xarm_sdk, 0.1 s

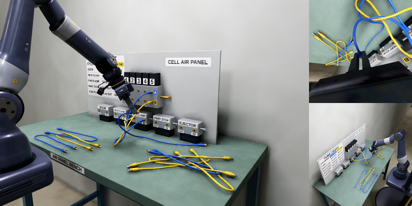R 516 -102 173, 35 -32 -88, 67 74 0, 12. Base. Camera -146 -756 390, 76 62 -20, 63 -77 -1
arm.set_servo_cartesian([515.8, -102.0, 172.8, -179.9, 28.2, 138.2])
arm.set_gripper_position(89)
base.move(0.0, 0.0, 0.0)

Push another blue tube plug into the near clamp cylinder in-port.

arm.set_servo_cartesian([483.9, -51.3, 183.5, -180.0, 27.7, 144.1])
arm.set_gripper_position(0)
base.move(0.1, 0.0, 0.0)
